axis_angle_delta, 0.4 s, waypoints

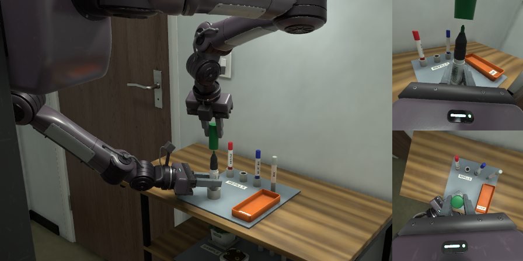R 482 -147 203, 38 8 -92, 19 -98 0, 25. L 486 -151 57, 67 -72 -18, -73 -68 0, 23. Base. Camera -541 -726 639, 80 50 -34, 52 -85 -1

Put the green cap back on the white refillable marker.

right position: 0.0 0.0 -3.7; gripper: 0.0
left gripper: 0.0
base: 0.0 0.0 0.0
